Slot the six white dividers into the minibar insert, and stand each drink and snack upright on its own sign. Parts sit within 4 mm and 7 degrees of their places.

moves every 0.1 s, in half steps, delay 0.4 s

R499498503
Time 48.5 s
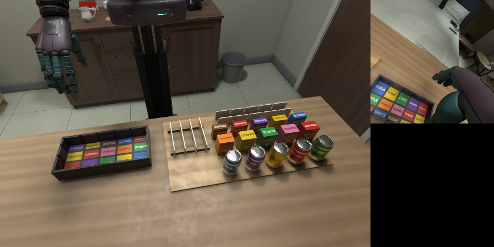C548 R426573362499600500509500400096t515488623i521606624m504606625r487607622l472604602e444447431

hold
Ri501500500r500489501l500498501
Ri502500500m501500500r500458494l502476507
Ri502500500m502500500r502437467l506446496
Rm502500500r503450448l507440468
Rl505463455
Rr501497480l501490465
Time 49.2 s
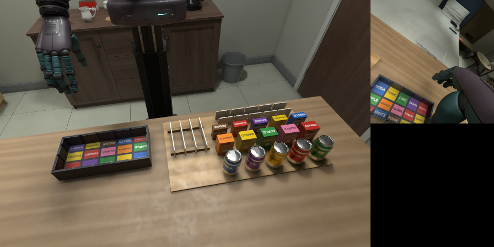C548 R426573362499600500509500400096t515488623i522605624m504606625r487599622l472602603e444447431

Rl500500486
Rr500501495l500501494
B499502505
Rr500500498 B497509516
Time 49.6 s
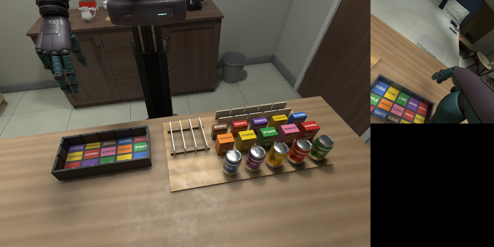C548 R426573362499600500509500400096t515488623i523606624m506606625r490539572l479538570e444447431

Rr500500499 B494517532
R506498504 B490525547
B488531558
B486535565
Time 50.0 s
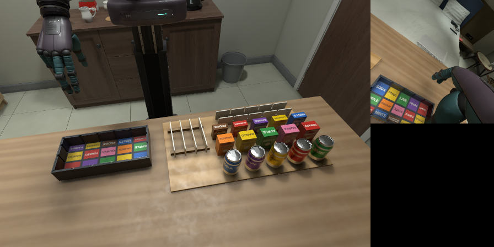C548 R428573362500600500510500401096t515488623i523606624m506606625r490540567l479539560e444447431

B485536568
B485535567
B487532562
B489528554
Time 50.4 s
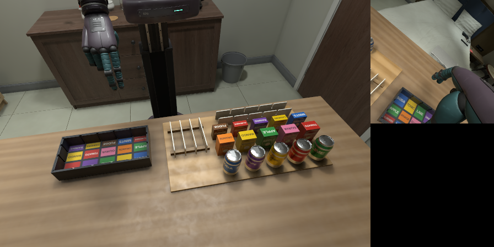C548 R457573366500600500525500403096t515488623i523606624m506606625r490540566l479539560e460447435

B492521541
B495513526
B498505511
hold
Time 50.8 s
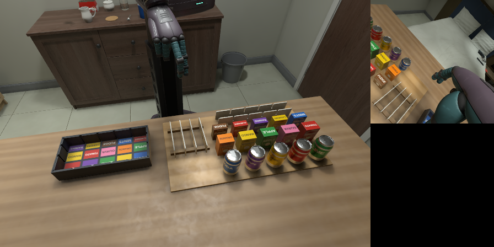C548 R493573377499600500544500410096t515488623i523606624m506606625r490540566l479539560e483447446

hold
hold
hold
hold
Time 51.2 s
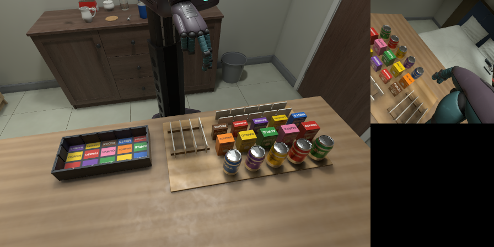C548 R504573382499600500550500413096t515488623i523606624m506606625r490540566l479539560e492447452

hold
hold
R516492507t500505501i500493501m500494500
R536482514500502500500t500512501i500485501m500488500
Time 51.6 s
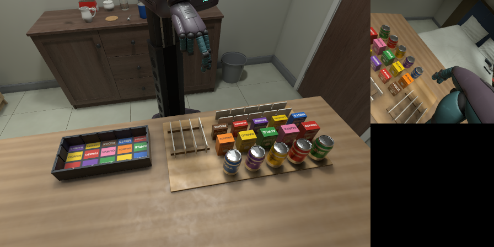C548 R504573382499600500550500413096t515488623i523606624m506606625r490540566l479539560e492447451

R565468523497508499500t500513501i501486501m500488500
R588458532497514499500t500513500i501489500m500488500
R605450536495518498500t500512500i500489500m500488500
R612448537495522498500t500513500i500489500m500488500
R611448540495522498500t500513500i500489500m500488500e523488568
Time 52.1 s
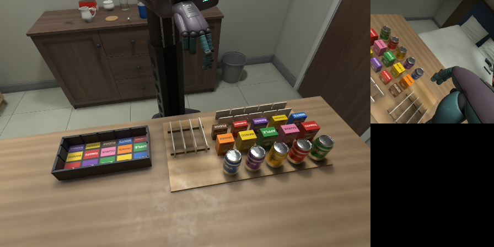C548 R507572383499600500549500413090t515494624i523597626m506600625r490540566l479539560e492447453

R608450539495522498500t500511500i500488500m500488500
R608450539495520498500t500510500i500487500m500488500
R612448537494522496500t500509500i500489500m500488500
R612448537495520498500t500510500m500495500
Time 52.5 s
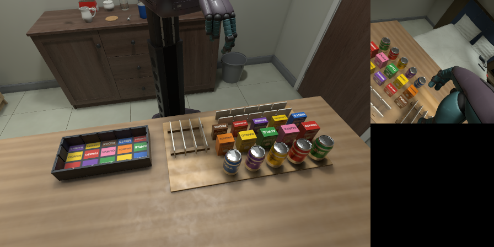C548 R524564388500600497540497408058t515510624i524582626m506584625r490540566l479539560e494443465

R609450536495520498500t500503500m500495500
R590458531497514499500t500504500m500497500
R567468523499508498500t500505499i499497499m500496499
R538480515t500501500i500499500m500499500
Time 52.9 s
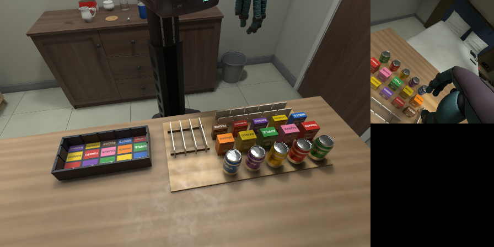C548 R544555394501600494527494404030t515523624i524566626m506569626r490540566l479539560e498442473

R516490507t500501500
Ri500501500
hold
hold
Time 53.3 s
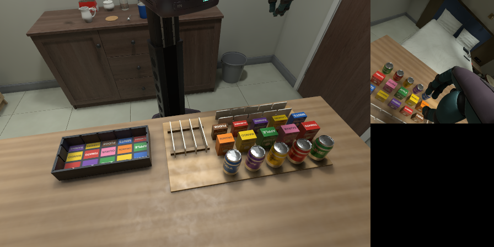C548 R561548399501600491518491402019t515530624i524563625m506564625r490540566l479539560e500442475

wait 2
R494498500
hold
R494498500
hold
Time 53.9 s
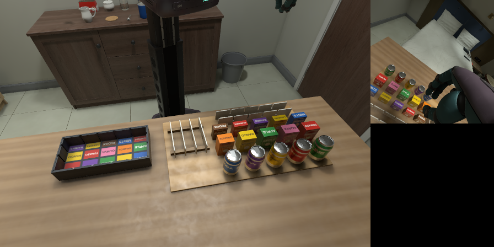C548 R563547400502600492518492402018t515530624i523563625m506564626r490540566l479539560e501442474

hold
hold
R496500501
R496506501e499508498
R496514501e499516498
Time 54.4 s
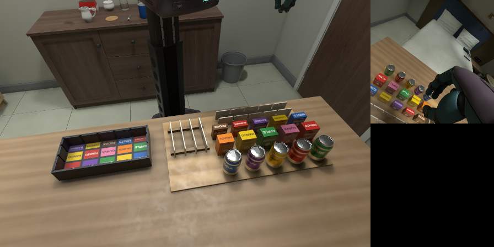C548 R563546400502600492518492402018t515530624i523563625m506564626r490540566l479539560e500442475

R496524500e500528500
R497534499e500536500
R498542501e500544500
R498550501e502548499
R496558501e506552498
R496560501e507552495
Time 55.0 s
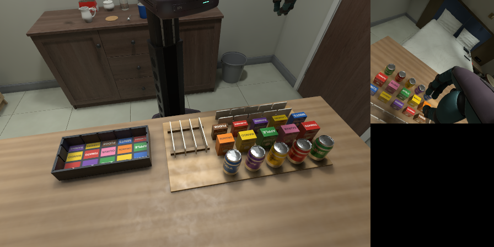C548 R563549400501600492518492402018t515530624i523563625m506564626r490540566l479539560e500445474

R496556501e503550497
R498550501e502550499
R496548501e500550500
R498544501e498550501
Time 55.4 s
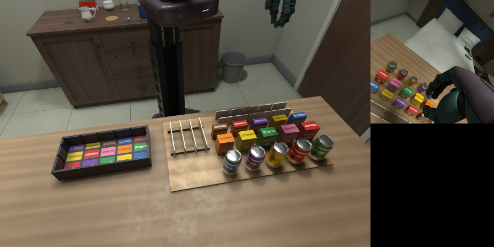C548 R563558400502600492518492402018t515530624i523563625m506564626r490540566l479539560e501453474

R496546501e498550501
R496548500e500550500
R496550500e502550499
R498548501e500550500
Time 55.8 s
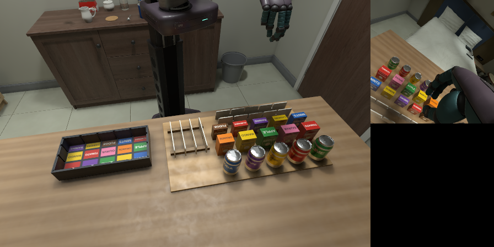C548 R563568400501600492518492402018t515530624i523563625m506564626r490540566l479539560e501462474

R498550501e500550500
R498548501e500550500
R496548501e500550500
R496546501e498550501
